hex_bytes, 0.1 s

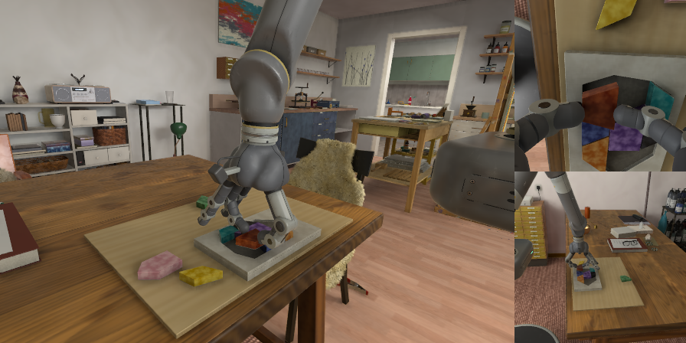R 2 252 468, -3 100 3, -73 -4 68, 28, tips 0 -28 158, 30 109 170, 0 24 160, -30 109 170. Camera 1070, 1 27 96, 100 -4 0

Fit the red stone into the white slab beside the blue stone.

807800813800800800E888007EF8038008127EC8008008008008127EC
